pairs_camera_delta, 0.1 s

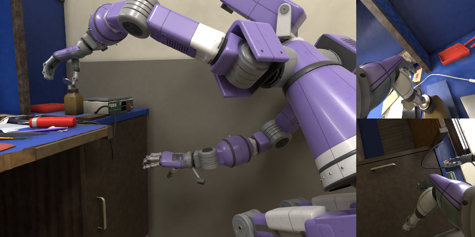R -84 212 1019, -58 49 65, -81 -44 -38, 96, tips 15 -12 123, 21 104 125, 4 107 125, -13 107 122. L -429 -143 932, -26 96 11, 97 26 -1, 72, tips 14 -4 124, 21 -91 125, 4 -91 125, -12 -91 122. Camera 492, 0 -99 -15

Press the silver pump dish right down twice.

R: position x=-1 y=+0 z=+0 thumb thumb_x=+0 thumb_y=+0 thumb_z=+0 index index_x=-1 index_y=+3 index_z=-1 middle middle_x=+0 middle_y=+0 middle_z=+0 ring ring_x=+0 ring_y=+0 ring_z=-1 | L: position x=-2 y=-7 z=-2 rotation rx=-0.2 ry=-0.2 rz=+0.6 grip=+2 thumb thumb_x=+3 thumb_y=+2 thumb_z=+0 index index_x=+0 index_y=+1 index_z=+0 middle middle_x=+0 middle_y=+0 middle_z=+0 ring ring_x=+0 ring_y=+1 ring_z=+0
